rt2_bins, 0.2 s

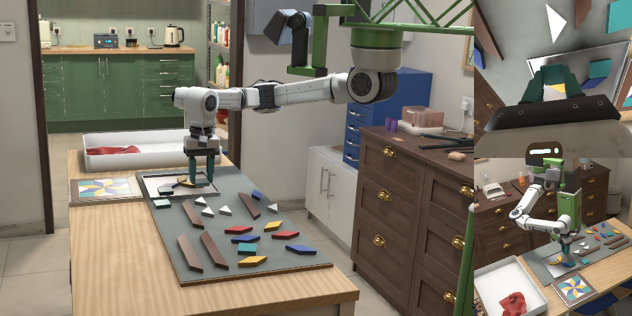R 648 357 61, 0 1 -100, 50 87 0, 40. Base. Camera -450 1380 565, 66 -70 -28, -72 -69 2

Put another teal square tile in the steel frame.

0 138 123 123 128 128 128 158 128 128 128
